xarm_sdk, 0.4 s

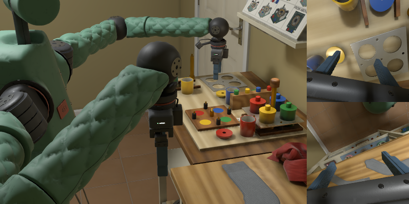R 447 -423 1125, 0 0 -100, 0 100 0, 110. L 722 544 932, 0 -1 -100, 28 96 -1, 82. Base. Camera 437 -1180 1603, 0 91 -42, 100 -1 -4
right.set_servo_cartesian([447.2, -423.1, 1124.7, -179.9, -0.1, 180.0])
right.set_gripper_position(850)
left.set_servo_cartesian([721.7, 544.2, 931.5, -179.2, 0.1, 163.5])
left.set_gripper_position(631)
base.move(0.0, 0.0, 0.0)

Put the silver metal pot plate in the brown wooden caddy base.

right.set_servo_cartesian([447.6, -423.1, 1124.5, -180.0, -0.1, 180.0])
left.set_servo_cartesian([763.0, 617.3, 920.5, -179.7, 0.3, 153.6])
